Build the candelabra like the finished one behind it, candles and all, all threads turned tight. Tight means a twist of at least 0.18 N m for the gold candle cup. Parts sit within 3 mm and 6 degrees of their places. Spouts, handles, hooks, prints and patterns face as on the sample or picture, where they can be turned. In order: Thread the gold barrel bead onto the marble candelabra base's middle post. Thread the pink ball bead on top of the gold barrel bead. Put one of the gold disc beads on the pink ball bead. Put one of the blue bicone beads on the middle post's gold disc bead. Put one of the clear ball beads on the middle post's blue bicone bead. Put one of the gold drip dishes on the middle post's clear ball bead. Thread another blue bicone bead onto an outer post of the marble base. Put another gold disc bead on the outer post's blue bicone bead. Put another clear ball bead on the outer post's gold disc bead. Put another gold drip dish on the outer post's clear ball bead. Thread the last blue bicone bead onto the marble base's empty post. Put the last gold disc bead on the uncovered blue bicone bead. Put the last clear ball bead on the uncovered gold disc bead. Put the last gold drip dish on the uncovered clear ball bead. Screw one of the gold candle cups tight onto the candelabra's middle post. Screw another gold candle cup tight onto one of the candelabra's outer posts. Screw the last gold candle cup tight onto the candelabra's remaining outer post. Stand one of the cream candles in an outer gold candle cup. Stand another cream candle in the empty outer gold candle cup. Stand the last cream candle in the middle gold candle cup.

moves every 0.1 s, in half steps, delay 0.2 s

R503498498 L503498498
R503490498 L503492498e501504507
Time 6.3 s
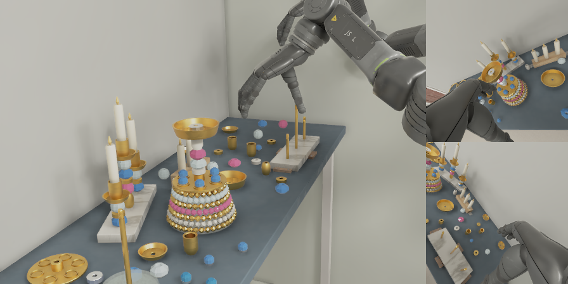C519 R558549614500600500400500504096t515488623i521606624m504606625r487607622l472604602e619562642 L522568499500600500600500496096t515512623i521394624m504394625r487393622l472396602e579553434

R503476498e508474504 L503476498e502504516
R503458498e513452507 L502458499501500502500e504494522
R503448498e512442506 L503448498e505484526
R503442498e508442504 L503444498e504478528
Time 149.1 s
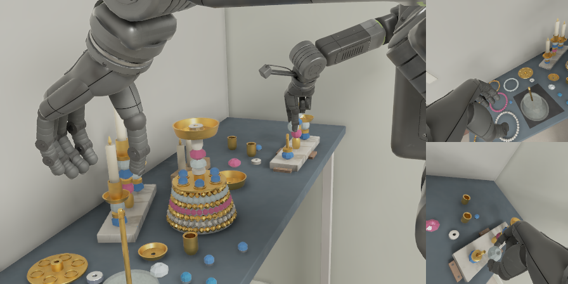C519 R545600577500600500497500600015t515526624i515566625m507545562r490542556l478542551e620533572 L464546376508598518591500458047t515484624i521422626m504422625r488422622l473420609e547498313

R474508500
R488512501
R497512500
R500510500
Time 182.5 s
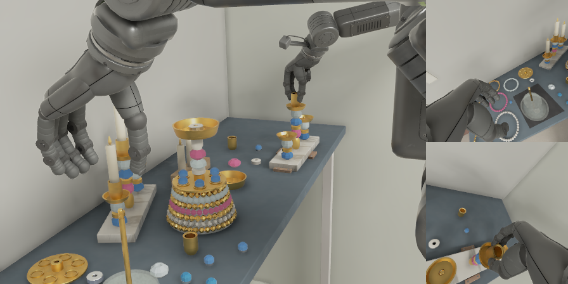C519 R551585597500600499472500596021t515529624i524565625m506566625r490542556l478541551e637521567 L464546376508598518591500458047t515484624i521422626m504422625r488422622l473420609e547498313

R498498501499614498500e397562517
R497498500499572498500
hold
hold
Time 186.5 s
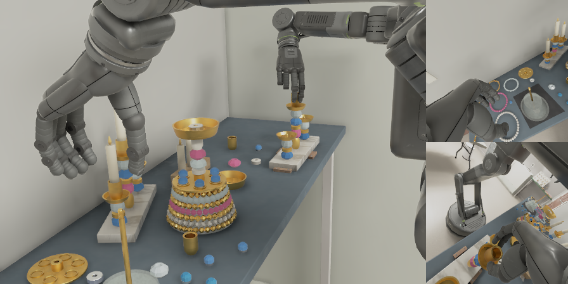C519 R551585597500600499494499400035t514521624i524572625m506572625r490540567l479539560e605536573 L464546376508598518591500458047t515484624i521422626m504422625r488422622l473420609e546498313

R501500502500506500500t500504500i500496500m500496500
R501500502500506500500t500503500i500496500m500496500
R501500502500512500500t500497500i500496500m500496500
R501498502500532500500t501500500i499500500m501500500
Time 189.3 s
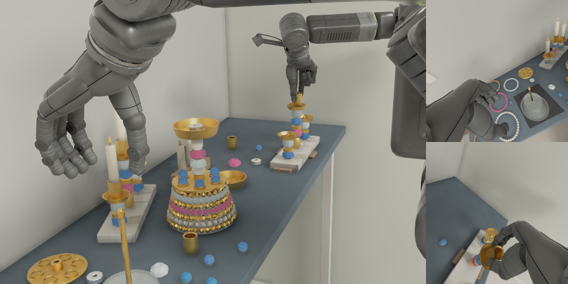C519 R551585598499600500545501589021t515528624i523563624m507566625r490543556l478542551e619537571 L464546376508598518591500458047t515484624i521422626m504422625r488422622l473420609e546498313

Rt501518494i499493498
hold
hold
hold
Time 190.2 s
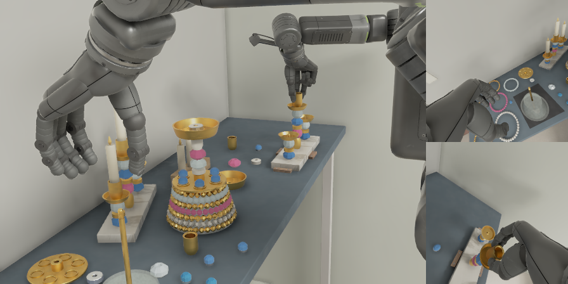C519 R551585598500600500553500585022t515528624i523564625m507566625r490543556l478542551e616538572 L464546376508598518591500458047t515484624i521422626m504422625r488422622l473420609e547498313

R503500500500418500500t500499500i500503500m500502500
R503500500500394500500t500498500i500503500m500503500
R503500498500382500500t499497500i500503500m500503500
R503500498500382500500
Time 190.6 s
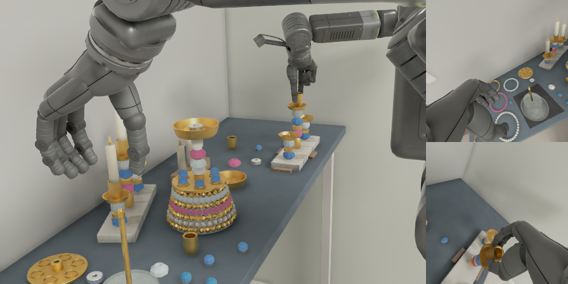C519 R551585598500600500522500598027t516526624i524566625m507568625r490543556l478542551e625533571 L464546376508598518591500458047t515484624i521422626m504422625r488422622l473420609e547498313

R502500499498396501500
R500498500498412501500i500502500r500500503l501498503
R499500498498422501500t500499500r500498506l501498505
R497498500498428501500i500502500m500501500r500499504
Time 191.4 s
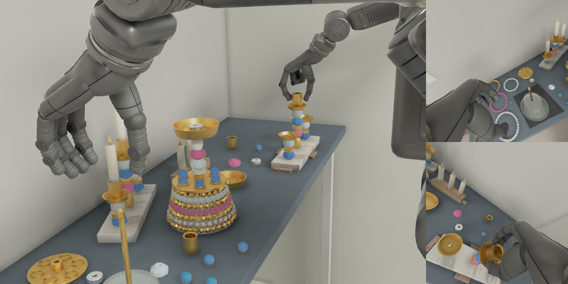C519 R552585597501600500410501544034t515522624i524571625m507572625r490541561l479539556e643513563 L464546376508598518591500458047t515484624i521422626m504422625r488422622l473420609e546498313

R497500500498426501500r500500502l500500502
R496498498498422501500
R497498500500408500500r500501501
R497500500500392500500
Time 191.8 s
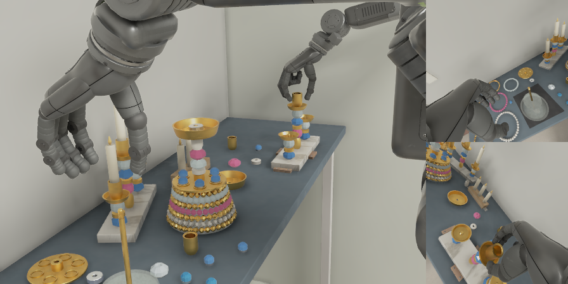C519 R552585598500600500400500499035t515522624i524571625m507572625r490540565l478539558e641517565 L464546376508598518591500458047t515484624i521422626m504422625r488422622l473420609e546498313

R497500500500384500500
R498500501500382500500e388560526
R498500501502380499500
R498498501502386499500
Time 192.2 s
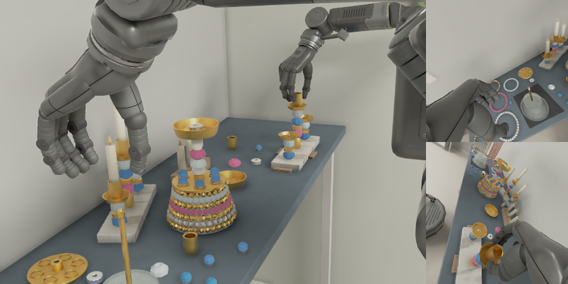C519 R552585598500600500426499433035t515522624i524571625m507572625r490540566l478539559e627530570 L464546376508598518591500458047t515484624i521422626m504422625r488422622l473420609e546498313

R499498498500422497500
R500498500500466497500
hold
hold
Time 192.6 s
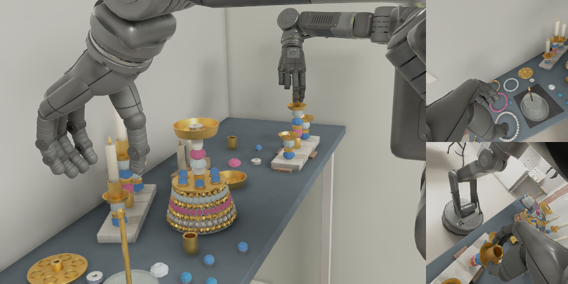C519 R552585598499600499491499400035t515522624i524571625m507572625r490540566l478539559e606537573 L464546376508598518591500458047t515484624i521422626m504422625r488422622l473420609e547498313

hold
hold
R497500500502500499500
R498500501
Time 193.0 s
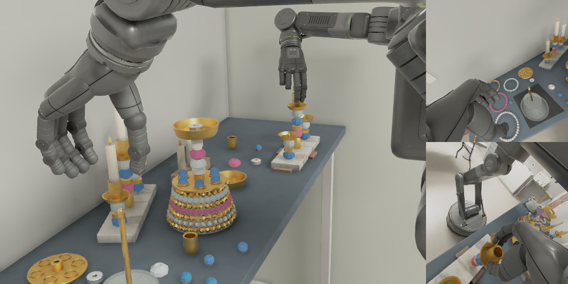C519 R552585598500600499494499400035t515522624i524571625m507572625r490540566l478539559e605537573 L464546376508598518591500458047t515484624i521422626m504422625r488422622l473420609e547498313

R498500501
hold
hold
R500500500500502500500t500501500m499498500
R499500498500504500500t500504500i500494500m499495500
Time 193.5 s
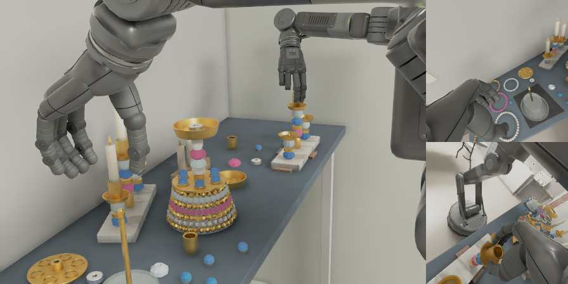C519 R552586598500600500494500400035t515522624i524571625m507572625r490540566l478539559e605537573 L464546376508598518591500458047t515484624i521422626m504422625r488422622l473420609e547498313

R499498498500506500500i500492500
R498498497500510500500i500497500m500495500
R499498498500528500500t500503500i500497500m500496500
R497500500500552500500t500500501i500502500m500496500
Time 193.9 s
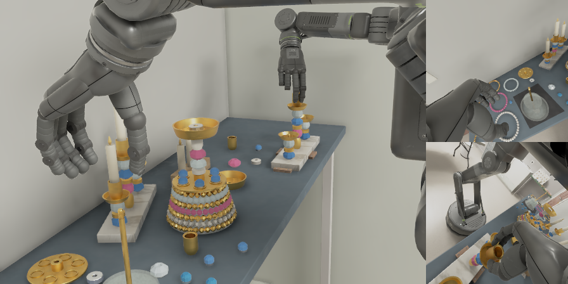C519 R552586598500600500491500400026t515526624i524566625m506568625r490540566l478539559e606537573 L464546376508598518591500458047t515484624i521422626m504422625r488422622l473420609e547498313

R500500500500582500500t500506499i500498500m500498499r500500499
R500500500500604500500t501514496i499494498m500494497r500500497l501500498
R500498500500616500500t502520493i499490497m500492496
R499498498501616502500t502518494m500491496r500500497l501500497
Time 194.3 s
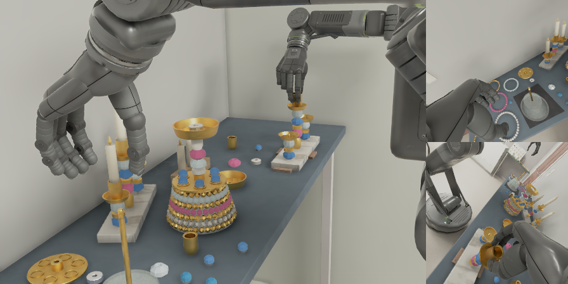C519 R552586598501600500449501414024t515527624i524566625m506566625r490540565l478539559e615536572 L464546376508598518591500458047t515484624i521422626m504422625r488422622l473420609e546498313

R499498498501610502500t502518495i498490498m500490497r500500497
R499498498500602503500r500500497l500500498
R497498500500590503500r500500497l500500498
R497498500500574500500i499490497m499490496r500500497l500501498
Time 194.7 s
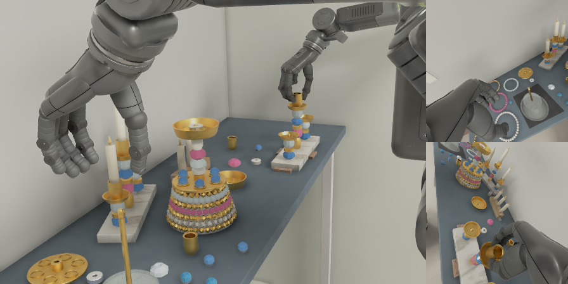C519 R552586598501600500403501477022t515528624i524565625m507565625r490540561l479540556e636523567 L464546376508598518591500458047t515484624i521422626m504422625r488422622l473420609e547498313

R497500500502566499500e519476488
R498500501500562500500t503519494r500501498l500501498
R498498501500562500500
R497500500500564500500
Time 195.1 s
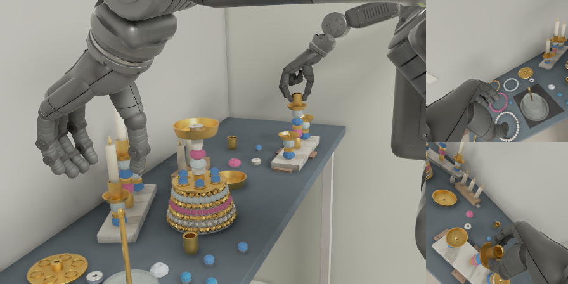C519 R552586598500600500404501529021t515528624i524564625m506565625r490540558l479540553e642514564 L464546376508598518591500458047t515484624i521422626m504422625r488422622l473420609e547498313

R497500500502564499500r499501499l500501499
R497498500502568499500
R498498501500580500500
R498498501500594500500r500501499l500500499
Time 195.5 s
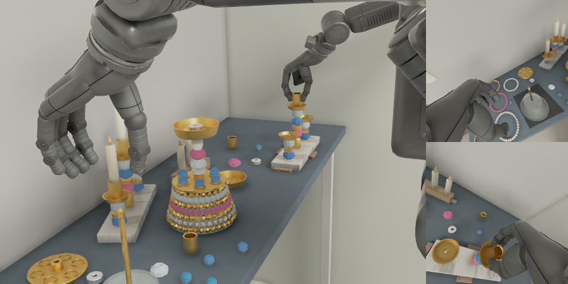C519 R552586598500600500427500568021t515528624i524564625m506565625r490542557l478541552e643513563 L464546376508598518591500458047t515484624i521422626m504422625r488422622l473420609e546498313

R497498502500608500500
R497498502500614500500
R498498501500620500500e404588526
R498498501500618497500
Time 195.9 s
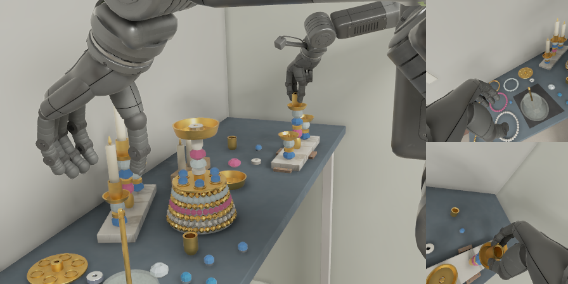C519 R552586598499600500487500599021t515528624i524564625m506565625r490542556l478542551e636523568 L464546376508598518591500458047t515484624i521422626m504422625r488422622l473420609e546498313

R498498501499584496500
R498498501500540497500
R500498500499510498500
R500498500
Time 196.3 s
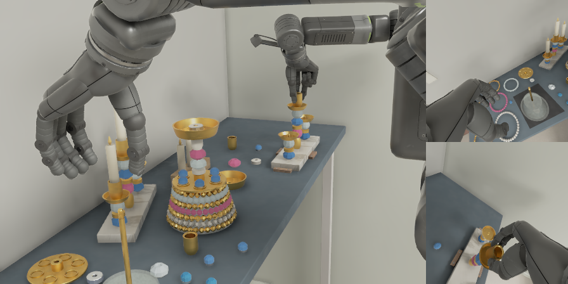C519 R552586598500600500552500585021t515528624i524564625m506565625r490542556l478542551e618538571 L463546376508598518591500458047t515484624i521422626m504422625r488422622l473420609e547498313

Rt503517495i498491497m500492497r500501500
R498498501500498500500t501508498i499496499m500496499
R497498500500496500500t499500500i500501500m500501500r500499500
R497498500500478500500t500499500r500499500
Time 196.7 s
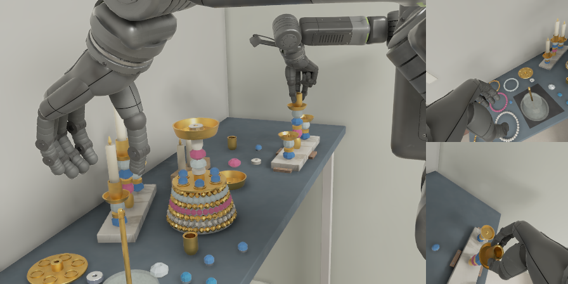C519 R552586598500600500554500584022t516528624i524564625m506565625r490543556l478542551e616539572 L464546376508598518591500458047t515484624i521422626m504422625r488422622l473420609e547498313

R500498500500456500500t500499500i500502500m500502500
R500500500500426500500t500498500i500502500m500502500
R500500500500402500500t500497500i500503500m500504500
R502500499500388500500t499495500i500505500m500504500r500499504l501499504
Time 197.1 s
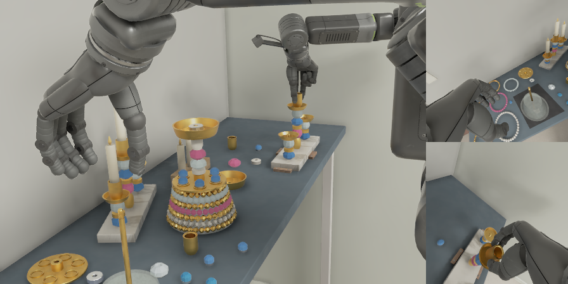C519 R551586598500600500534500594026t516526624i524566625m506567625r490542556l478542551e620536571 L464546376508598518591500458047t515484624i521422626m504422625r488422622l473420609e546498313

R502498499498382501500t500497500m500503500l500499503
R502498499497392500500r500499507l501498505
R500498500498408501500r500499505l500499503
R498500501498418501500m500501500r500499504l500500503
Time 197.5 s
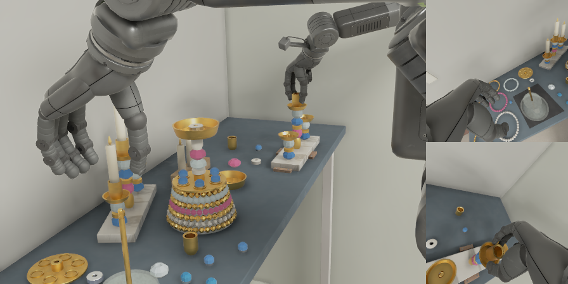C519 R552586598500600500457500590035t515522624i524571625m506571625r490541560l478541554e637521567 L464546376508598518591500458047t515484624i521422626m504422625r488422622l473420609e546498313

R498500501498428501500r500500502l500500503
R500498503501434502500r500500502l500500502
R500500503501436502500
R500500503500438500500l501500501
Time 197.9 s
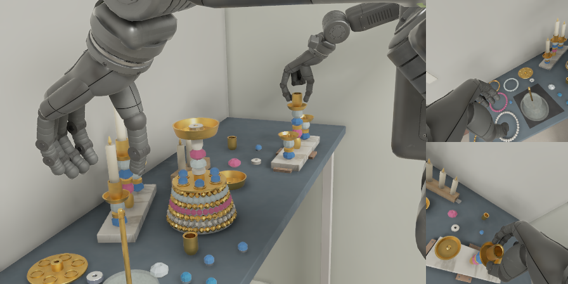C519 R552586597501600499415501553036t515521624i524572625m506572625r490540565l478540558e643513563 L464546376508598518591500458047t515484624i521422626m504422625r488422622l473420609e546498313

R498500501500434500500
R497500500500430500500
R496498498498426501500
R496498498498412501500
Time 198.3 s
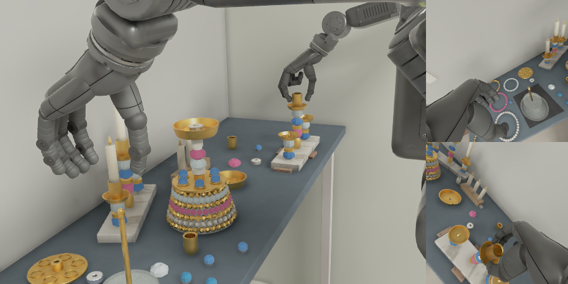C519 R553586598501600500401501510036t515521624i524572625m506572625r490540566l479540559e642514564 L464546376508598518591500458047t515484624i521422626m504422625r488422622l473420609e546498313

R497500500500396500500
R498500501500384500500
R498500501500382500500e396566525
R498500501502382499500
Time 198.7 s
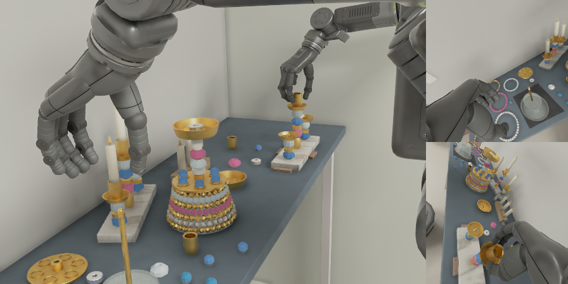C519 R552586598500600500415500447036t515521624i524572625m506572625r490540566l479540559e634525568 L464546376508598518591500458047t515484624i521422626m504422625r488422622l473420609e546498313

R497498500502384499500
R499500498500416497500
R499498498500460497500
hold
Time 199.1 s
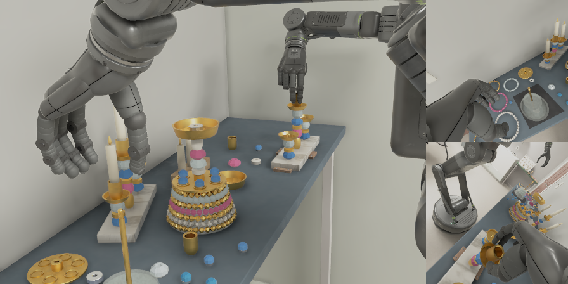C519 R552586598498600499481499402036t515521624i524572625m506572625r490540566l479540559e612536572 L464546376508598518591500458047t515484624i521422626m504422625r488422622l473420609e546498313

hold
R501500502
hold
Rt500503500i500496500m500496500
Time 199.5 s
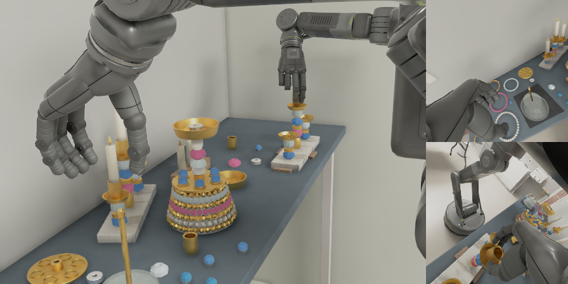C519 R552586598500600499489499401036t515521624i524572625m506572625r490540566l479540559e607537573 L464546376508598518591500458047t515484624i521422626m504422625r488422622l473420609e546498313

R497498500500502500500t500504500i500495500m500495500
R498498501500504500500t500504500i500495500m500495500
R498500501502506499500t500504500i500495500m500495500
R498500501502514499500m500496500
R498500501500532500500t499503500i500499500m501500500
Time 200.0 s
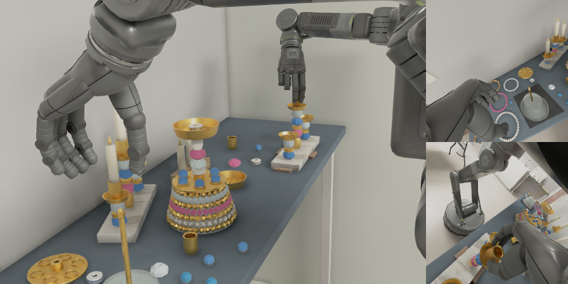C519 R552586598500600500488499401027t515525624i524567625m506568625r490540566l479540559e607537573 L464546376508598518591500458047t515484624i521422626m504422625r488422622l473420609e546498313

R500500500500556500500t500505499i499497499m500497499
R500500500500586500500t501513497i499493498m500493497r500500497l500500498
R500500500500606500500t502520494i498490497m499489496
R498498501501612502500r500500497l500500497
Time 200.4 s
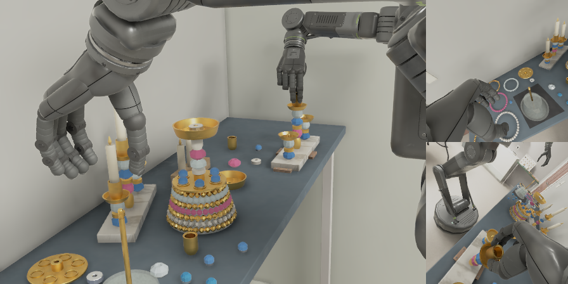C519 R552586598500600500466500406024t515527624i524565625m506567626r490540566l479540559e613537572 L464546376508598518591500458047t515484624i521422626m504422625r488422622l473420609e546498313

R498498501501612502500t502519494i498489497m500488496r500500497
R498498501501602502500r500500497l501501498
R498500501501594502500r500500497l501501498e554440476
R498500501500584500500r500500497l500501498
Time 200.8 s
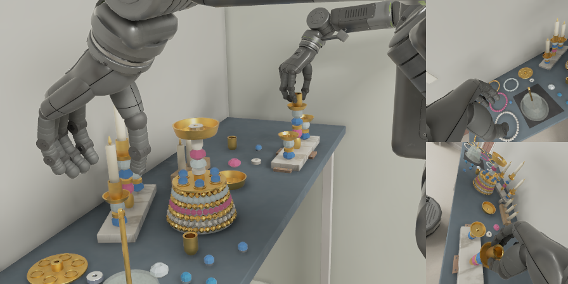C519 R552586598501600500410501456021t516529624i524565625m506565625r490540562l479540556e633525568 L464546376508598518591500458047t515484624i521422626m504422625r488422622l473420609e546498313

R498500501500572500500
R498500501500564500500r500501498l500500498
R498500501500562500500
R498500501500564500500r499501498l500501498
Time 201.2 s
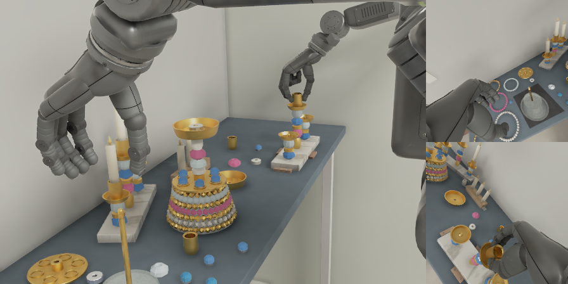C519 R552586598501600500401501515021t516528624i524564625m507565625r491540559l479541554e642515564 L464546376508598518591500458047t515484624i521422626m504422625r488422622l473420609e546498313

R498500501500564500500
R498500501500564500500e498518504
R498500501500572500500r500502499
R498500501500592500500
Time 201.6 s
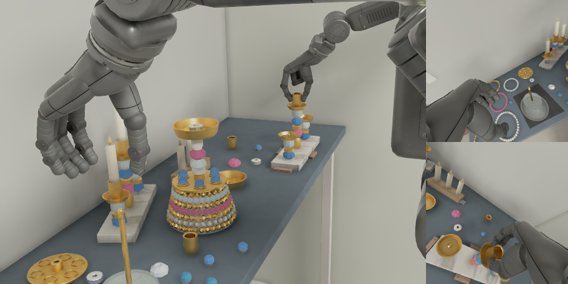C519 R552586598500600500417501556021t516528624i524564625m507565625r490541557l478542552e642511563 L464546376508598518591500458047t515484624i521422626m504422625r488422622l473420609e546498313

R497500502500608500500
R497500502500616500500
R498498504500614500500
R498500504500614497500
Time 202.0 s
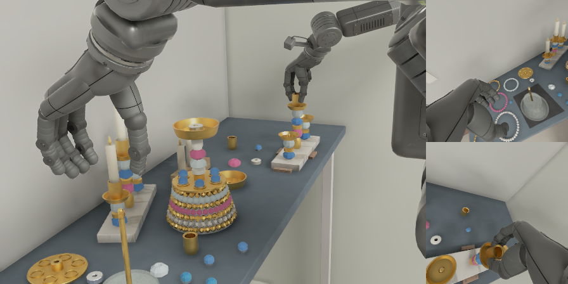C519 R552586598500600499466500594021t516528624i524564625m507565625r490543556l478542551e637521567 L464546376508598518591500458047t515484624i521422626m504422625r488422622l473420609e546498313

R498500501500598497500e410564514
R498498501499558498500
R500498500
hold
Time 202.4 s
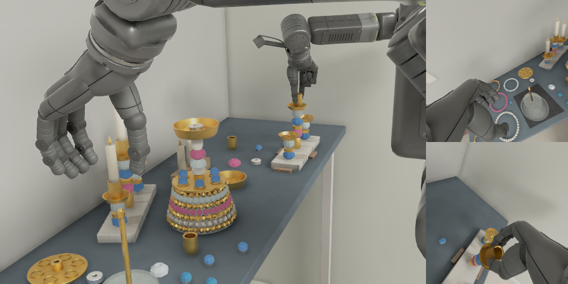C519 R552586598500600500542500591021t516528624i524563625m507564625r490543556l478542551e620537571 L464546376508598518591500458047t515484624i521422626m504422625r488422622l473420609e546498313

hold
R498498501500498500500t501513497i499495499m499494498
R497498500500492500500t500502500i500499500m500499500
R498498501500472500500t500499500i500501500m500501500
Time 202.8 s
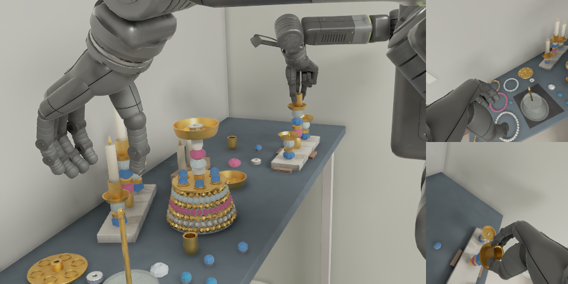C519 R552586598500600500549500587021t516527624i524563625m507564625r490543556l478542551e618538571 L464546376508598518591500458047t515484624i521422626m504422625r488422622l473420609e546498313

R500500500500448500500t500499500i500501500m501501500
R500500500500420500500t500499500i500502500m500502500
R499500498500398500500t500498500i500503500m500503500
R500500497500386500500t500495500i500507500m500507500r500499502l500499502
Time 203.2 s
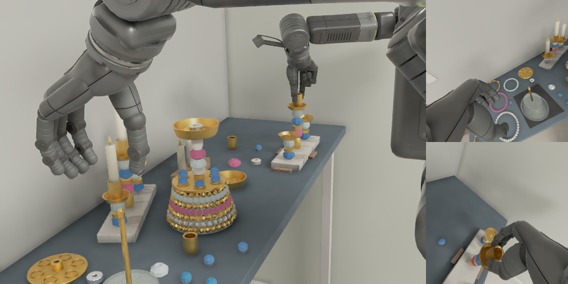C519 R552586598500600500532500595025t515525625i524565626m506566626r490543556l478542551e623535571 L464546376508598518591500458047t515484624i521422626m504422625r488422622l473420609e546498313

R503500498500386500500t499495500m500505500r500499504l500498503
R502498499498400501500t499498500r500497505l501498506
R500498500498416501500r500499506l500500504
R498500501498424501500t500501500l500500503
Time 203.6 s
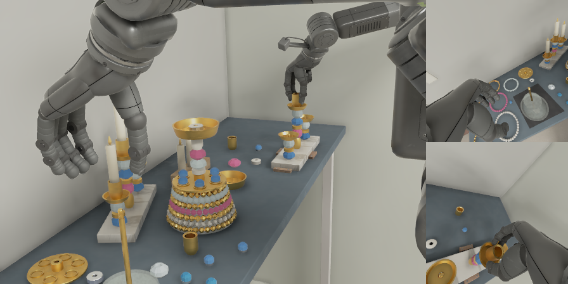C519 R552586598501600500457500590035t515521625i524571626m507572626r490542558l478541553e639519566 L464546376508598518591500458047t515484624i521422626m504422625r488422622l473420609e546498313

R498500501498430501500r500501503l500500502
R498498501500434503500r500500502
R500498503501436502500r500500502
R500500503500436500500l501500501
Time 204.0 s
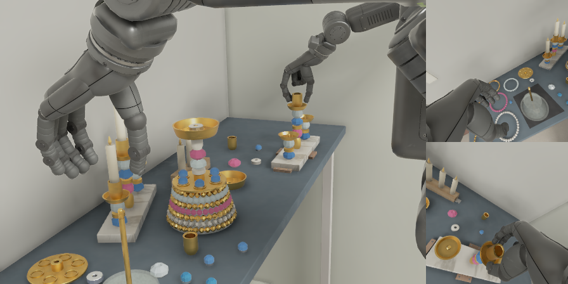C519 R552586597501600499416501554036t515521625i524572626m506572626r490541564l478540558e643512563 L464546376508598518591500458047t515484624i521422626m504422625r488422622l473420609e546498313

R498500501500432500500
R496500498500428500500l500499501
R496500498500420500500r500499500
R497498500500406500500
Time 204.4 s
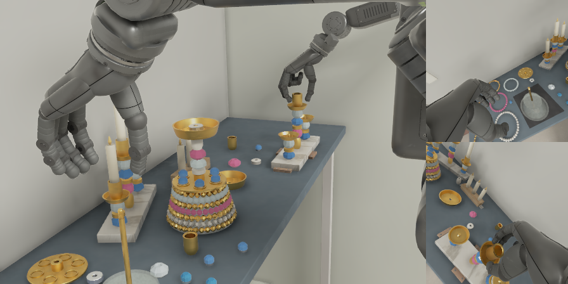C519 R553586598500600500401500510036t515521625i524572626m506572626r490541566l479540559e642515564 L464546376508598518591500458047t515484624i521422626m504422625r488422622l473420609e546498313

R498498501500392500500
R498500501500386500500l501500500
R498500501500384500500
R498500501502384499500e384548517
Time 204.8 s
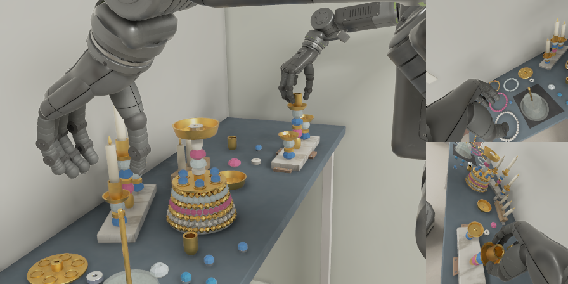C519 R552586598500600500415500447036t515521625i524572626m506572626r490540566l478539560e632527569 L464546376508598518591500458047t515484624i521422626m504422625r488422622l473420609e546498313

R497500500500396497500
R497498500500434497500
R500498500
hold
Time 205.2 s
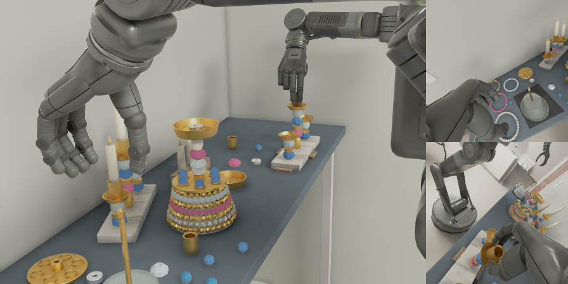C519 R552586598499600499478499402036t515521625i524572626m506572626r490540566l479539560e610537572 L464546376508598518591500458047t515484624i521422626m504422625r488422622l473420609e547498313

hold
hold
Rt500501500i500499500m500498500
R497500500502502499500t500506500i500494500m500494500
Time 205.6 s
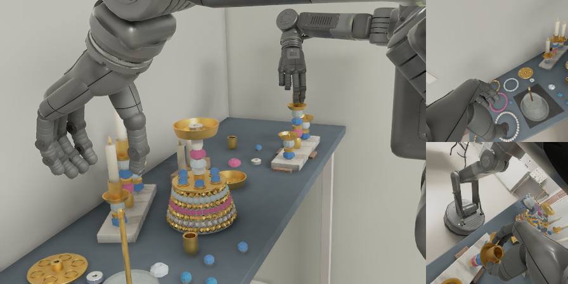C519 R552586598500600499489499401036t515521625i524572626m506572626r490540566l479539560e607538573 L464546376508598518591500458047t515484624i521422626m504422625r488422622l473420609e546498313

R497500500502504499500
R497500500500506500500t500505500i500494500m500494500
R498498501500510500500i500498500m500498500
R498498501500528500500t500508498i499496499m500495498r500500499l500500499
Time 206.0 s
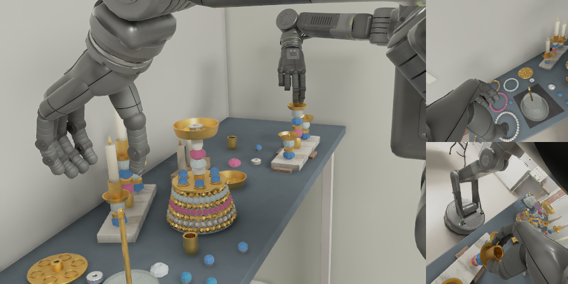C519 R552586598500600500488500401027t515525625i524567626m506567626r490540566l479539560e607538573 L464546376508598518591500458047t515484624i521422626m504422625r488422622l473420609e546498313

R499500498500550500500t501516495i499493497m499492496r500500497l500500497
R500500500500580500500t502521493i498490497m499489495
R500498500500602500500r500500497l501500497
R499498498501614502500t502521493i499490497r500500497l501501497
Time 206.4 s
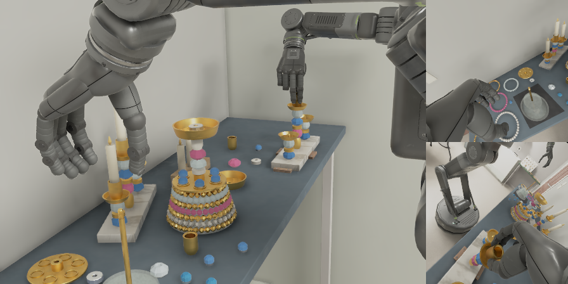C519 R552586598500600500468500405023t515528624i524565625m506566625r490540565l479539558e612537572 L464546376508598518591500458047t515484624i521422626m504422625r488422622l473420609e546498313

R499498498501614502500t501520494m500489496r500500497
R497498500500604503500r500500497l500500498
R497498500498594501500i498490497r500501497l500500498
R497498500500584500500e541452478
